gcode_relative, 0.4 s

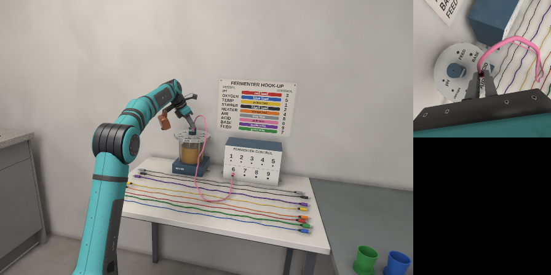R 923 36 296, 38 -35 -85, -72 -69 -4, 12. Camera -336 -468 652, 91 30 -30, 33 -94 4

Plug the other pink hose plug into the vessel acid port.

G91 G1 X16.1 Y-7.3 Z-22.3 A-2.7 B-1.3 C0.4 S0.5
